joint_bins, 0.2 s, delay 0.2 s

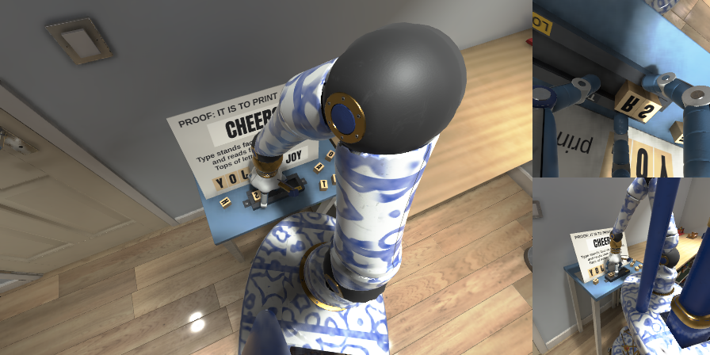R joints -41 15 -2 140 3 25 -84, 287 193 837, 0 2 -100, -51 86 2, 51, tips 0 -34 146, 29 16 147, -29 17 147. Torso joints 489. Base. Head 7 63. Camera 3 158 1493, 45 5 -89, 11 -99 0

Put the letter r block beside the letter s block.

128 125 128 127 128 131 128 93 128 128 128 128 128 128 128 128 128 128 128 128 128 128 128
